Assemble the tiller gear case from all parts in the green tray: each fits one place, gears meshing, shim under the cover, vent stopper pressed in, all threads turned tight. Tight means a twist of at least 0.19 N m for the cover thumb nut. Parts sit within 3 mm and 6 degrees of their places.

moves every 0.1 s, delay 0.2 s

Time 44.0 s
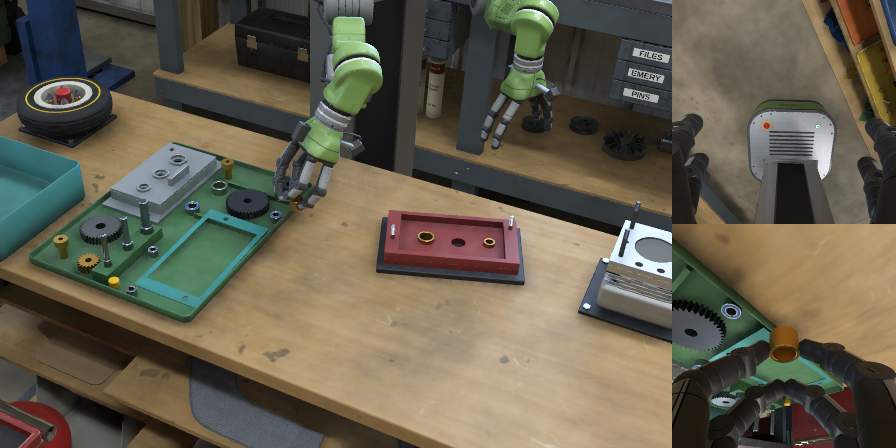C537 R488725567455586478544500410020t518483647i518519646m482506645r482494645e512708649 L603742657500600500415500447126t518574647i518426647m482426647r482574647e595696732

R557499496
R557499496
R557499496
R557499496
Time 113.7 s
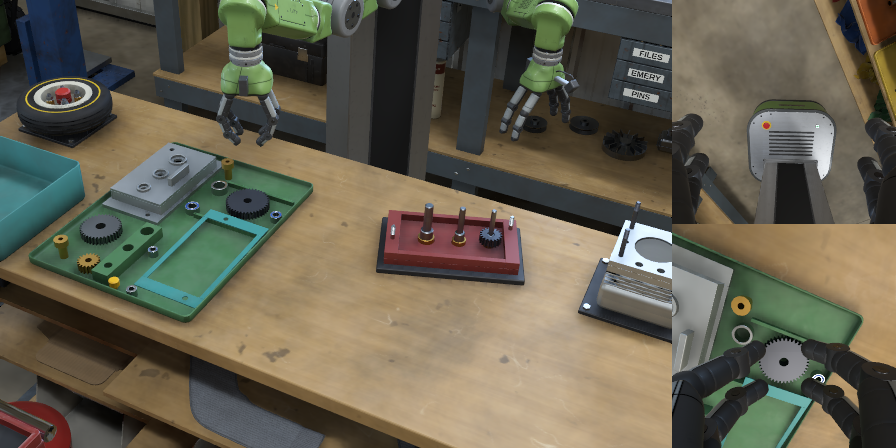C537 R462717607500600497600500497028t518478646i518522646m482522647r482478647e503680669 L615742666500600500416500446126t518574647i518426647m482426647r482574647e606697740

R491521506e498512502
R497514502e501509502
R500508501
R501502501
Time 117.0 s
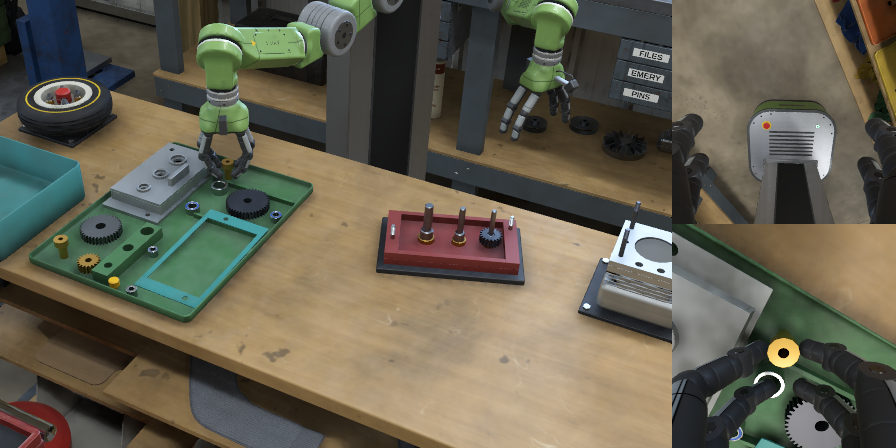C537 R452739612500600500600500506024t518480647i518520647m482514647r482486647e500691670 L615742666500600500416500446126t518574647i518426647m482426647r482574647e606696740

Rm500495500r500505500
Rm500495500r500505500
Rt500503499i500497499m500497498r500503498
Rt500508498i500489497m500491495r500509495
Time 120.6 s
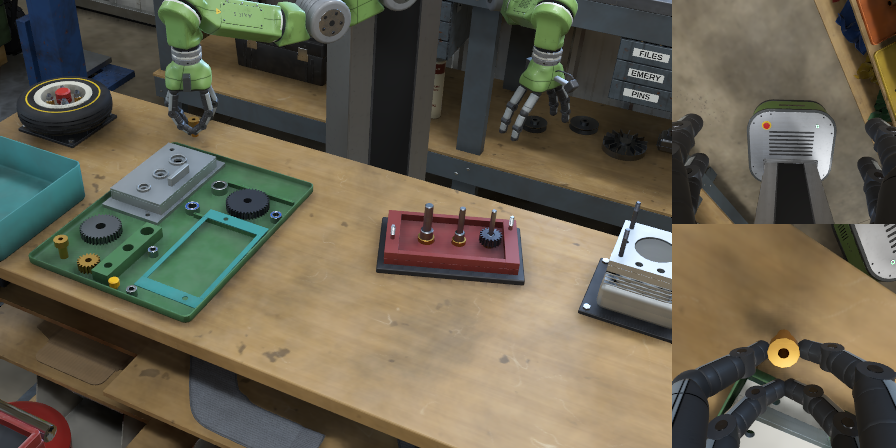C537 R431738650500600500600500506019t518483646i518518646m482505646r482495646e498690685 L615742666500600500416500446126t518574647i518426647m482426647r482574647e606696740

R500501500
R500504500499500501500
R500504500
R501503501
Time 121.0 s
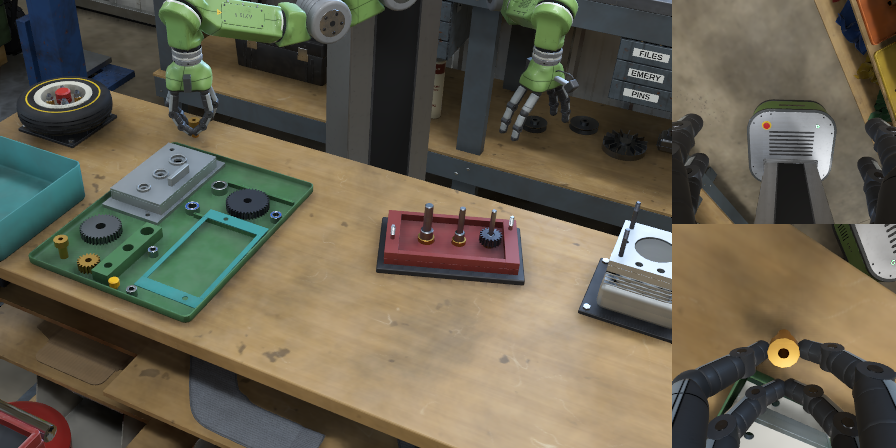C537 R431738650500600500600500506019t518483646i518518646m482505646r482495646e498690685 L615742666500600500416500446126t518574647i518426647m482426647r482574647e606696740

R501501501
R501501501t500509497i500487496m500487494r500513494
Rt500503499i500496499m500495498r500505498
Rt500499500i500501500m500501500r500499500
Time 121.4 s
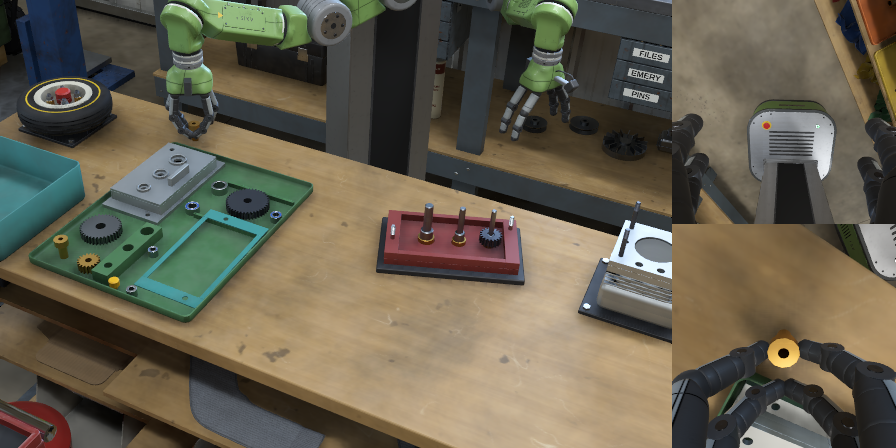C537 R431740650499600499600501506019t518483646i518518646m482505646r482495646e499691685 L615742666500600500416500446126t518574647i518426647m482426647r482574647e606696740

Rt500499500i500501500m500501500r500499500
Rt500498500i500502500m500502500r500498500
Rt500498500i500502500m500502500r500498500
Rt500494500i500506500m500507500r500493500
Rt500495500m500513500r500487500
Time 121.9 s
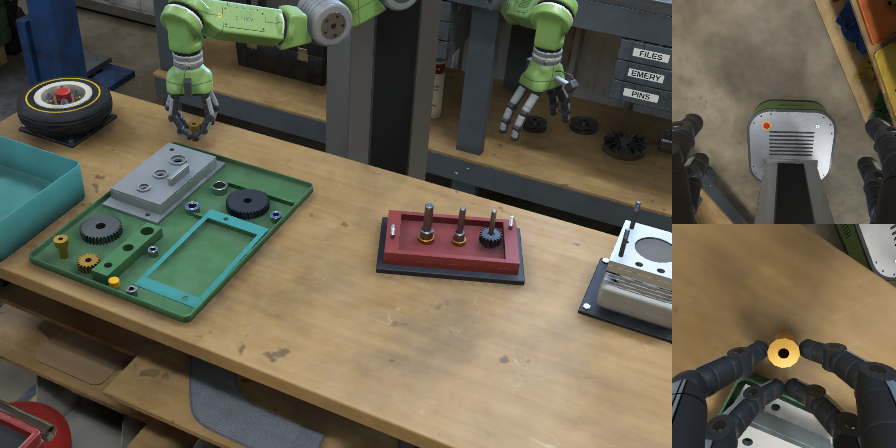C537 R431740650499600499600501506024t518481647i518520646m482508647r482493646e499691685 L615742666500600500416500446126t518574647i518426647m482426647r482574647e606696740

Rt500498500i500503500m500513500r500487500
Rt500502500i500499500
Ri500497500
hold
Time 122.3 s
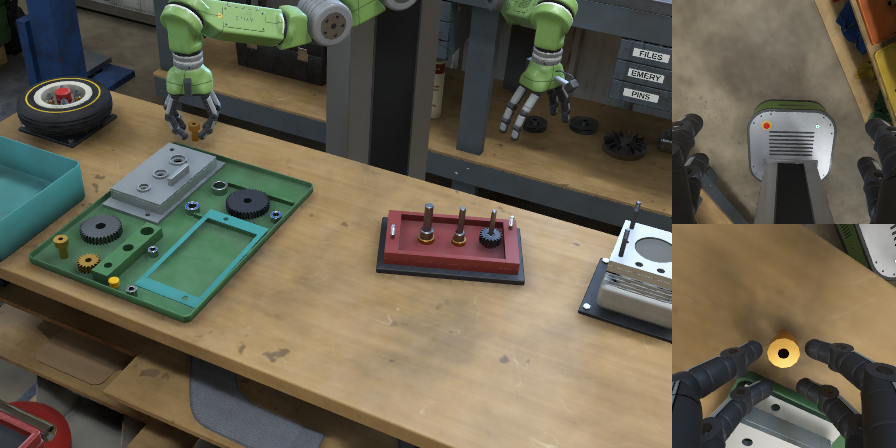C537 R431740650499600499600501506034t518476647i518525646m482520646r482481646e499692685 L615742666500600500416500446126t518574647i518426647m482426647r482574647e606696740

hold
R500490501
R500481501
R500475498499498500500
R501475493498495499500
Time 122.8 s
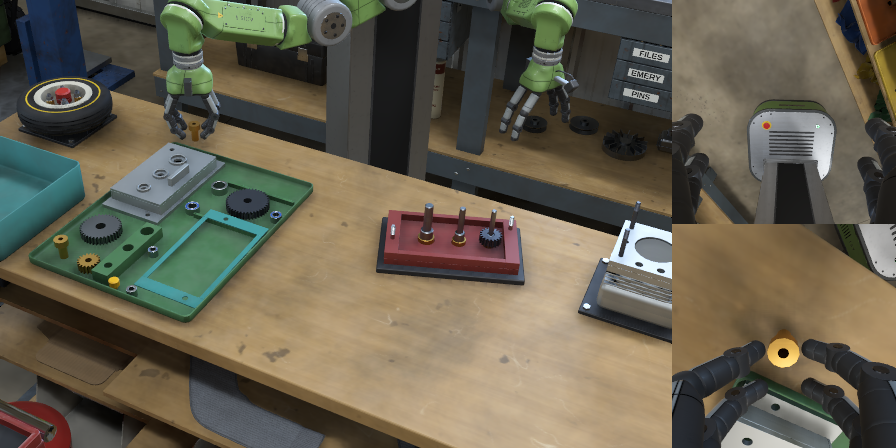C537 R431739650499600499600501506029t518478647i518522646m482522647r482478646e499691685 L615742666500600500416500446126t518574647i518426647m482426647r482574647e606696740

R501478483497490499500
R501484475495486499500t500497500i500503500m500503500r500497500
R502490471494483498500t500496500i500504500m500504500r500496500
R503494470494482498500m500503500
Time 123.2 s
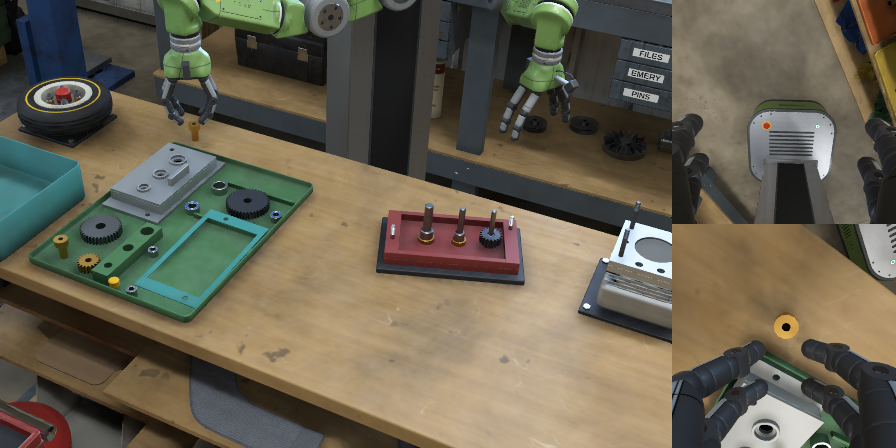C537 R431729646500600496599501514029t518478647i518522646m482522647r482478646e497686683 L615742666500600500416500446126t518574647i518426647m482426647r482574647e606696740

R506496470493482498500
R507497471493482497500
R509499473494482497500
R509499474494482497500
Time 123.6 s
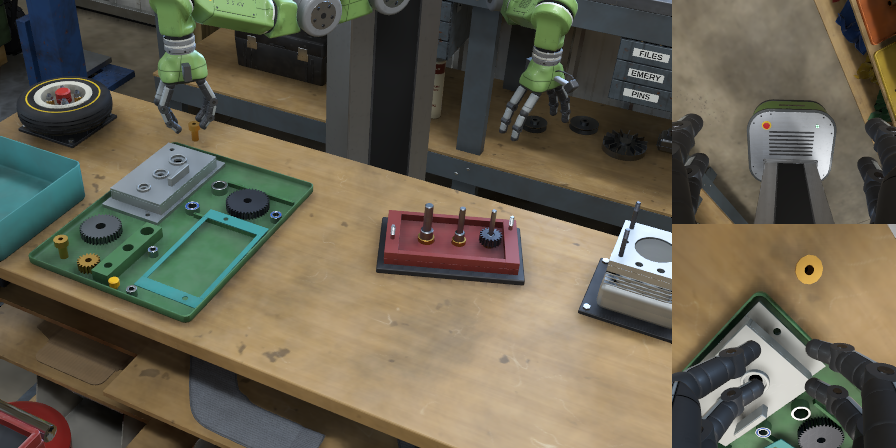C537 R431726633504599489593500538036t518474647i518526646m482526647r482474647e493684679 L614742666500600500416500446126t518574647i518426647m482426647r482574647e606696740

R511499475494482496500
R511499477494482496500
R513499479495482495500
R513499481495482495500
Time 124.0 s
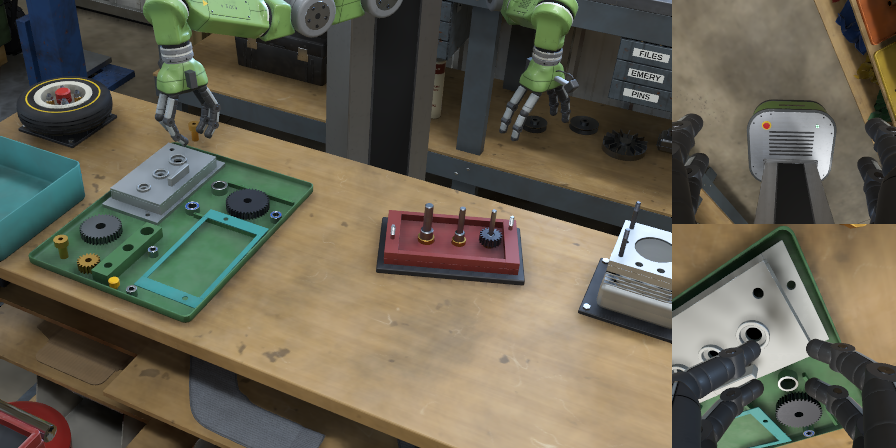C537 R434726623512598484581500558036t518474647i518526646m482526647r482474647e489682674 L615742666500600500416500446126t518574647i518426647m482426647r482574647e606696740

R514499482495482495500
R514499484495482495500
R514499486496482494500
R513499488497482494500
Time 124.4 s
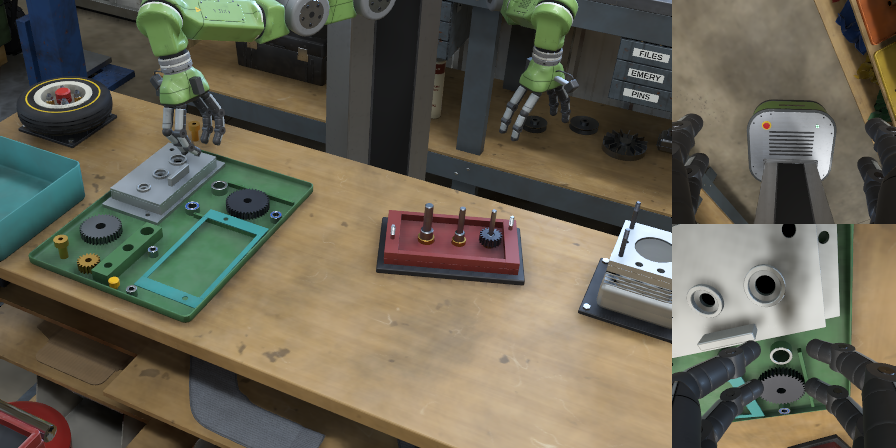C537 R440726612525595481561500580036t518474647i518526646m482526647r482474647e486679670 L615742666500600500416500446126t518574647i518426647m482426647r482574647e606696740

R513499490497482494500
R513499492497482494500
R513500495498482494500e492492487
R511502496498482494500e492496486
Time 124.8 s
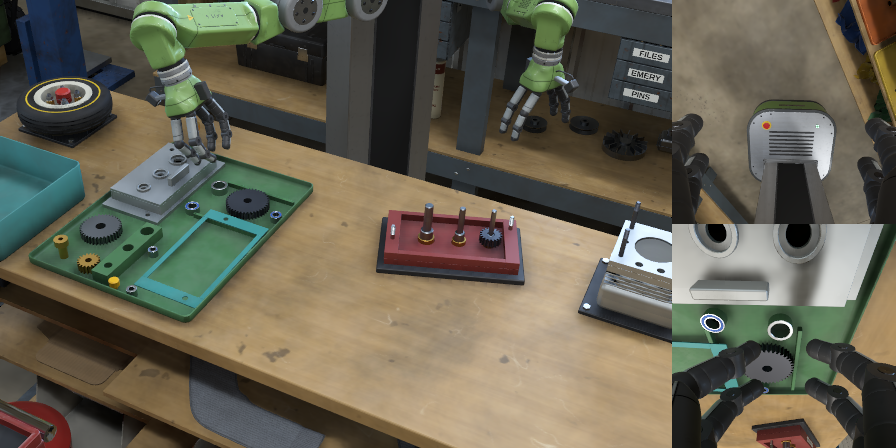C537 R446726606537592485537500593036t518474647i518526646m482526647r482474647e482675665 L615742666500600500416500446126t518574647i518426647m482426647r482574647e606696740

R509505498499485495500e492500488
R507507499499488496500e494501490 Le500496500
R504509500500493497500e496504494
R502510501500497499500
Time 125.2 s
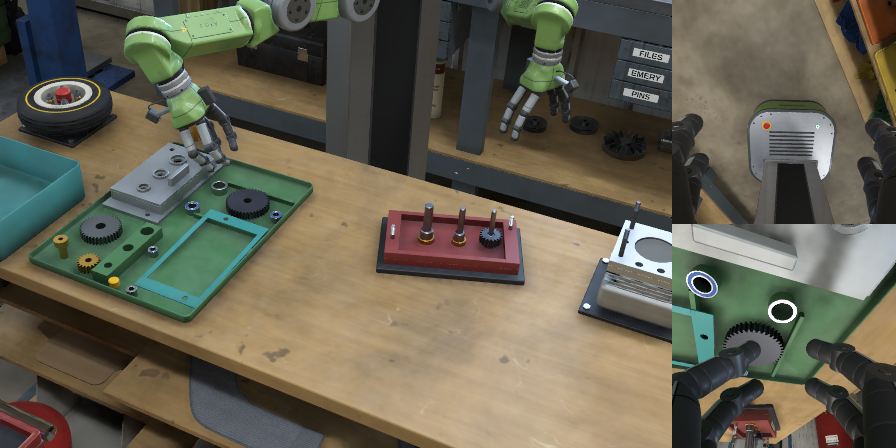C537 R451727604547588493515500599036t518474647i518526646m482526647r482474647e479672659 L615742666500600500416500446126t518574647i518426647m482426647r482574647e606697740

R501508502
hold
hold
hold
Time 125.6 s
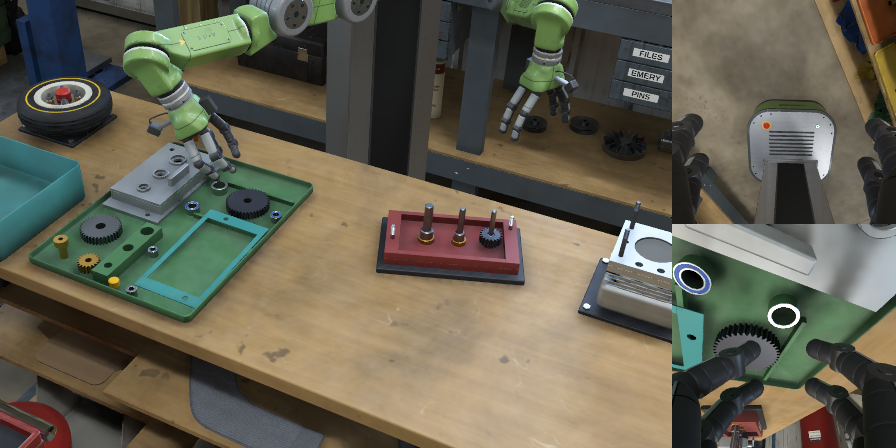C537 R452732604550586497506500600036t518474647i518526646m482526647r482474647e478674658 L615742666500600500416500446126t518574647i518426647m482426647r482574647e606696740

R500506502
R500513502
R500516502
R500515501
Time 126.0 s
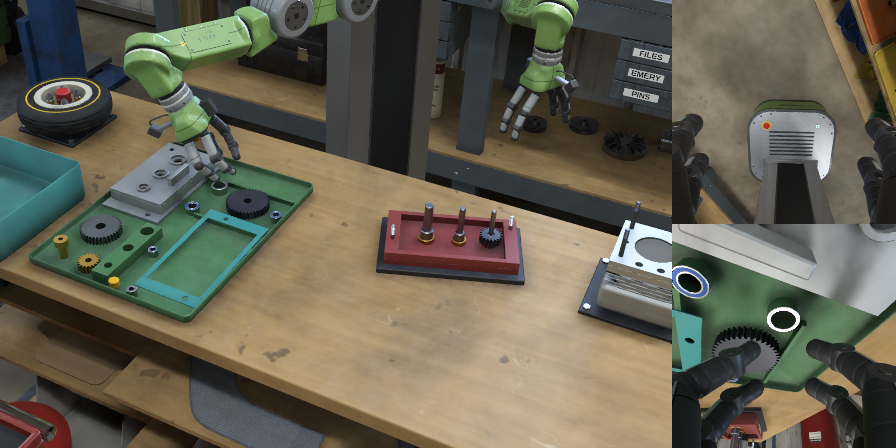C537 R452734604550587497506500600036t518474647i518526646m482526647r482474647e478675658 L615742666500600500416500446126t518574647i518426647m482426647r482574647e606696740

R500514501
R501511501
R501508502
R500505502
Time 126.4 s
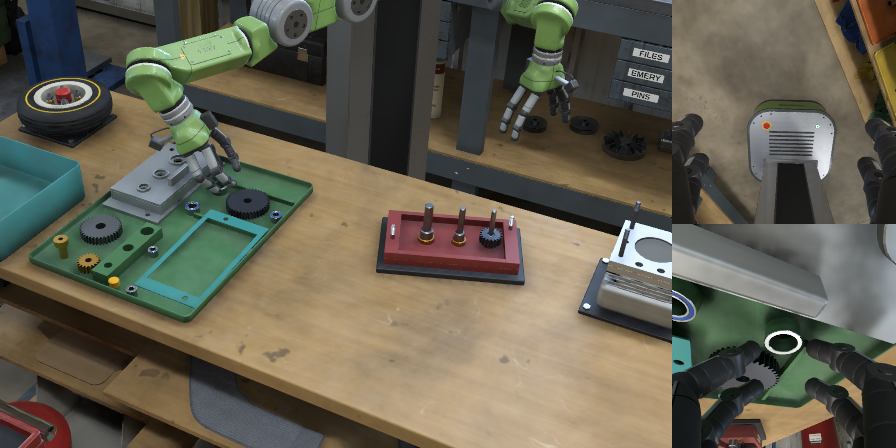C537 R452740604550586497506500600036t518474647i518526646m482526647r482474647e478679658 L615742666500600500416500446126t518574647i518426647m482426647r482574647e606696740

R500502502
R500500501
hold
Rt500503500i500498500m500497500r500503500
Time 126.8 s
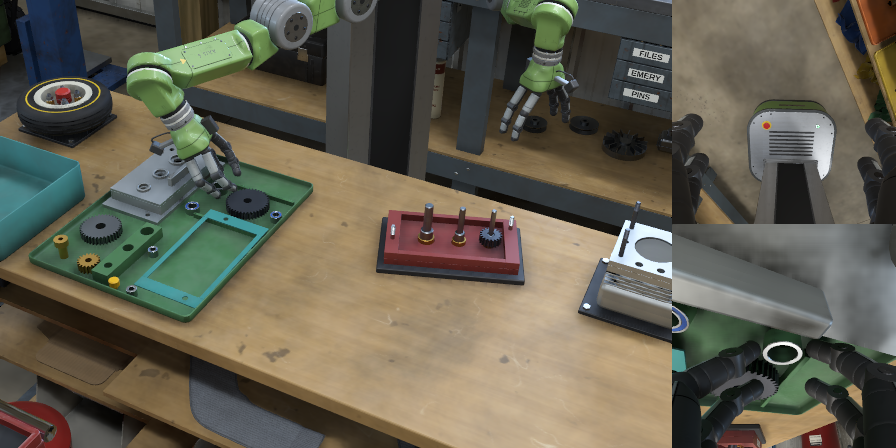C537 R452742604550586497507500600036t518474647i518526646m482526647r482474647e478681658 L615742666500600500416500446126t518574647i518426647m482426647r482574647e606696740

Rt500505500i500495500m500495500r500505500
Rt500505500m500495500
Rt500505500i500495500m500495500r500505500
Rt500500499i500501500m500495500r500505500
Rt500499500i500501500m500495500r500505500
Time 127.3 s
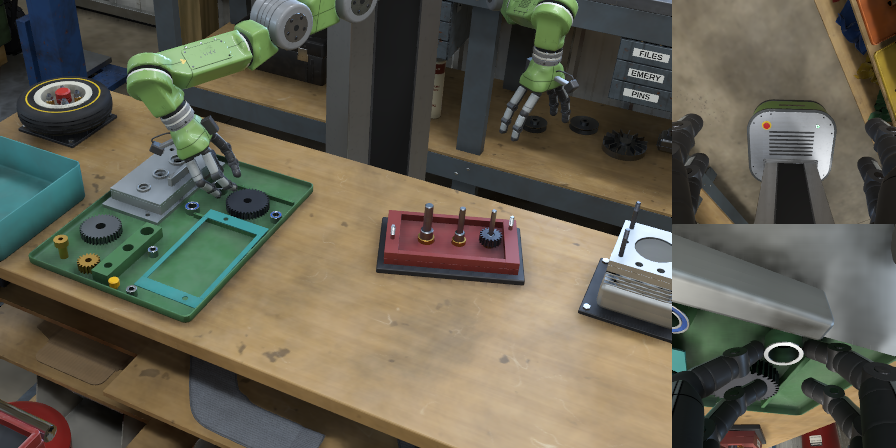C537 R452742604550587497507500600030t518478647i518523647m482522647r482478647e478681658 L615742666500600500416500446126t518574647i518426647m482426647r482574647e606696740

Rm500495500r500505500
Ri500499500m500495500r500505500
Rm500495500r500505500
Rm500495500r500505500
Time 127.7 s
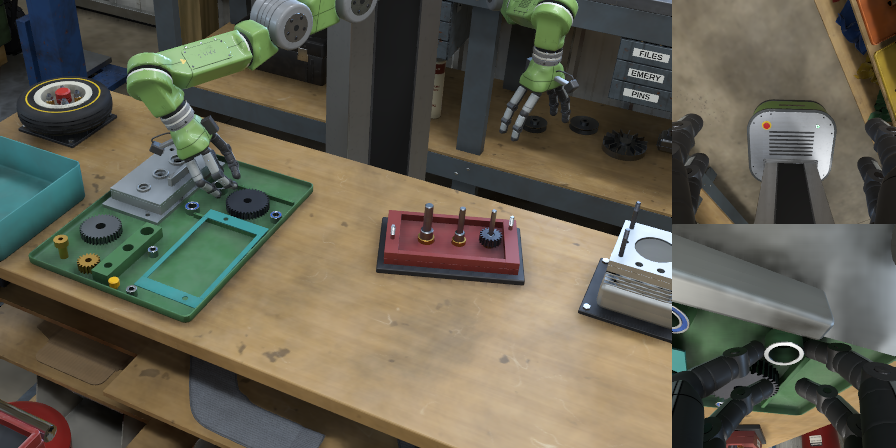C537 R452742604550587497507500600031t518477647i518524647m482517647r482482647e478681658 L615742666500600500416500446126t518574647i518426647m482426647r482574647e606696740

Rm500495500r500505500
Rm500495500r500505500
Rm500495500r500505500
Rm500495500r500505500
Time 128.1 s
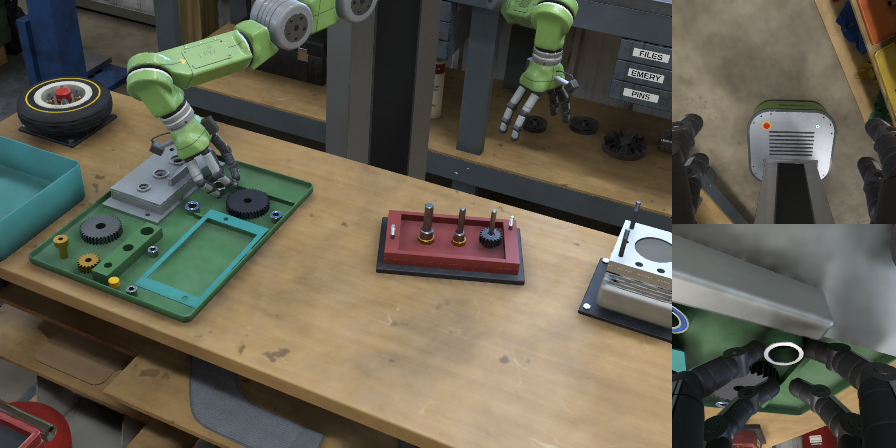C537 R452742604550587497507500600031t518477647i518523647m482511647r482488647e478681658 L615742666500600500416500446126t518574647i518426647m482426647r482574647e606696740

Rt500503499i500496499m500497499r500503499
Rt500508498i500489497m500492496r500508496
Rt500512497i500484495m500486493r500513493
Rt500512497i500484495m500486493r500514493
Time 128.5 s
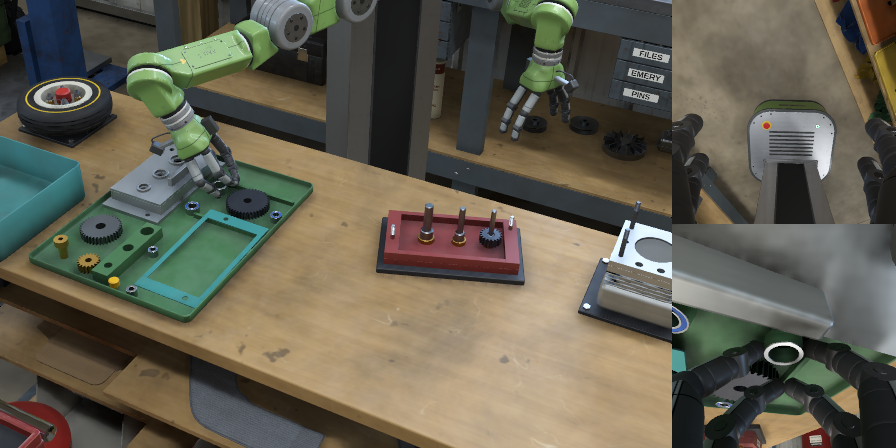C537 R452742604550587497507500600030t518477647i518523647m482507647r482493647e478681658 L615742666500600500416500446126t518574647i518426647m482426647r482574647e606696740

Rt500511496i500484495m500486493
hold
hold
R501496501
R501494501
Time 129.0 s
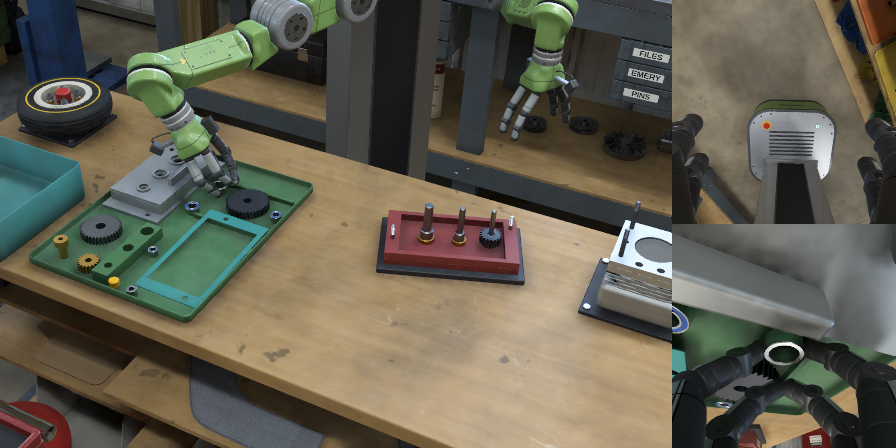C537 R452742604550587497507500600026t518480647i518521646m482505646r482494646e478681658 L615742666500600500416500446126t518574647i518426647m482426647r482574647e606696740

R500492501
R500491502
R500488502
R501486501
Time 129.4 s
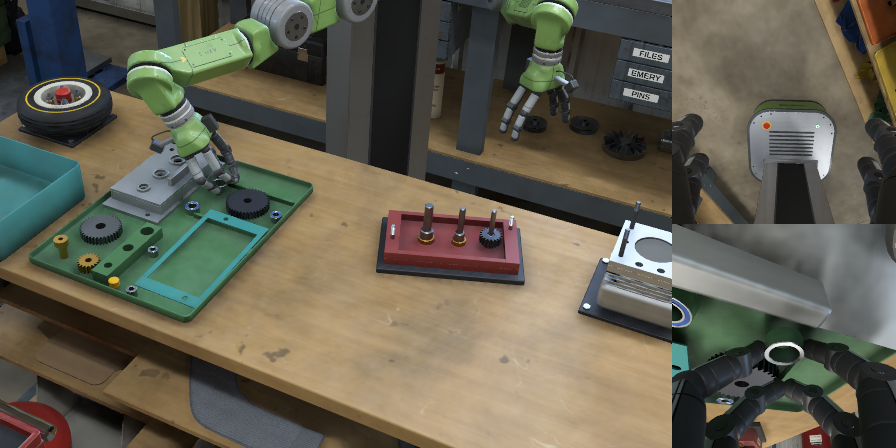C537 R452741604550587497507500600026t518480646i518522647m482505646r482494646e478680658 L615742666500600500416500446126t518574647i518426647m482426647r482574647e606696740

R501483501
R502480500
R505475499500499502500
R509470496500498503500
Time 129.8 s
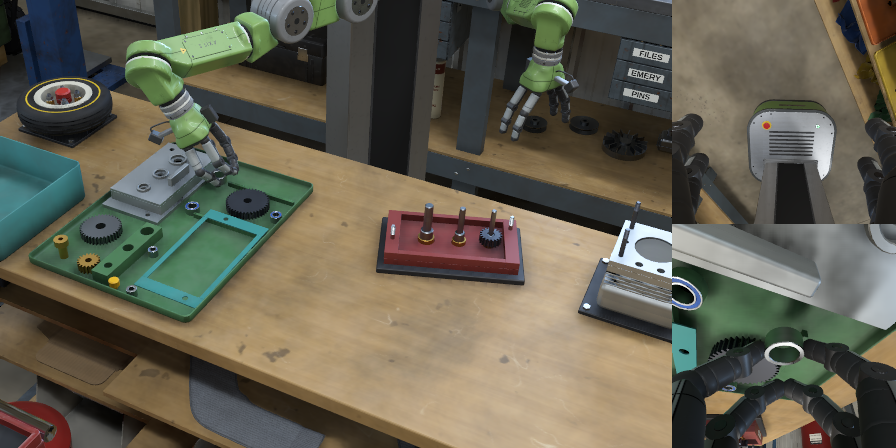C537 R452735604550587497507500600026t518480646i518522647m482505646r482494646e478677658 L615742666500600500416500446126t518574647i518426647m482426647r482574647e606696740

R516465490500497506500
R524464484500495509500
R534473479500494511500
R541483474500493511500
